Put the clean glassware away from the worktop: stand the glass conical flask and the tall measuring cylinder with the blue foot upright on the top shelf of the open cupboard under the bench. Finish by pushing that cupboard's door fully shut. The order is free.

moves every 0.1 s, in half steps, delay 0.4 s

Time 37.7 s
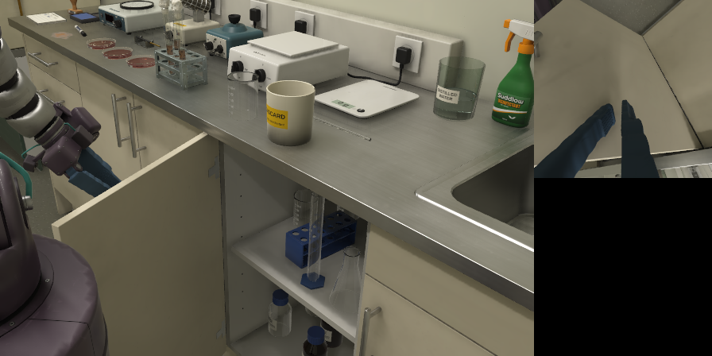C529 R432651497562578509487499599016e386536464

R569498476500490500500
R567500479498492500500
R568500482500490498500
R565502479500488498500
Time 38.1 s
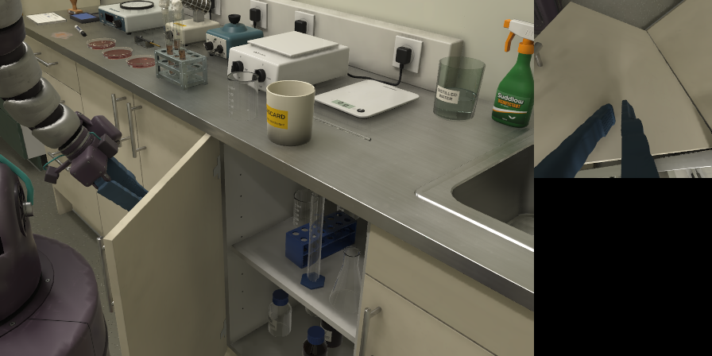C529 R446651490561578513479499598016e397533462

R565500479499488496500
R562502485501488496500
R562502485501488496500
R561502488501490496500
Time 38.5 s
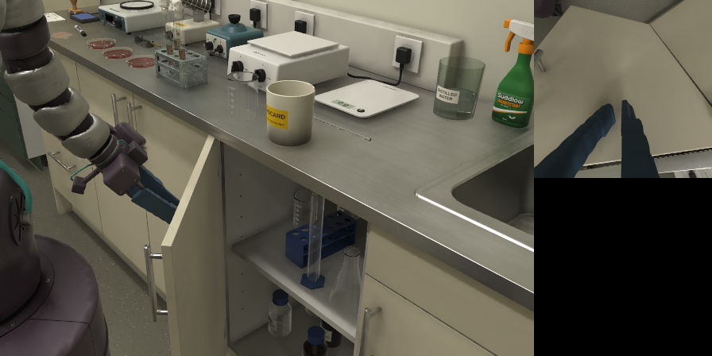C529 R461652486560578519471499596015e405532460

R558500494501490496500
R558500494501490496500
R558498494501490496500
R554498497503490495500
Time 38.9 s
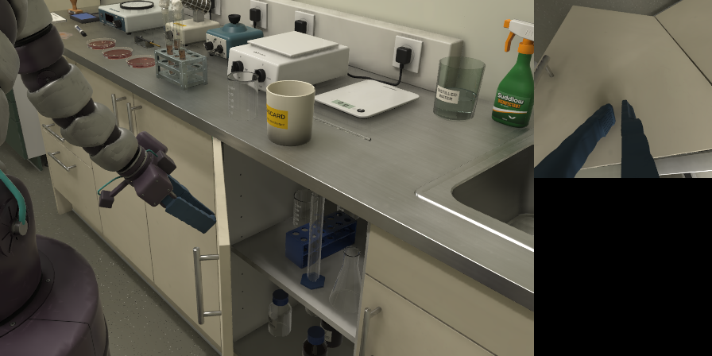C529 R475653483560576525462500592016e406537455

R551500502503490495500
R549500504503492495500
R545500505502492498500
R542498507502492498500
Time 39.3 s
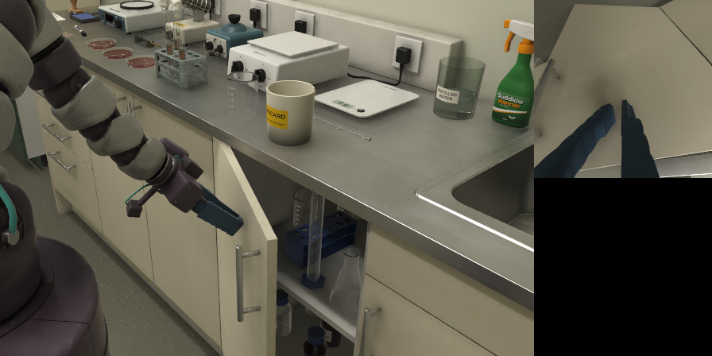C529 R487653482560574531455500589016e409543451

R539498506503492495500
R537500506503492495500
R534498508503494495500
R532496509503494495500
